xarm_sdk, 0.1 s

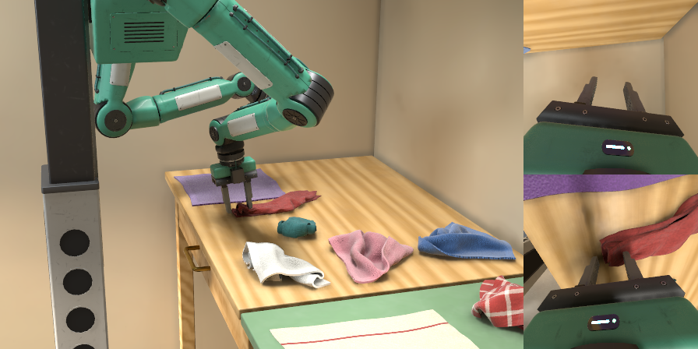R 301 94 170, 14 -1 -99, 99 5 14, 46. L 542 305 348, 88 -5 -46, 17 96 22, 51. Base. Camera -136 -1748 846, 25 92 -30, 97 -26 0
right.set_servo_cartesian([301.1, 94.3, 170.0, 172.2, 0.8, 92.8])
right.set_gripper_position(357)
left.set_servo_cartesian([542.5, 304.8, 348.1, 154.5, 59.0, 147.9])
left.set_gripper_position(391)
base.move(0.0, 0.0, 0.0)

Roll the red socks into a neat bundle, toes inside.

right.set_servo_cartesian([298.0, 94.7, 165.6, 171.1, 0.9, 92.6])
left.set_servo_cartesian([542.6, 304.6, 348.1, 154.5, 59.0, 148.0])
base.move(0.0, -0.1, 0.0)
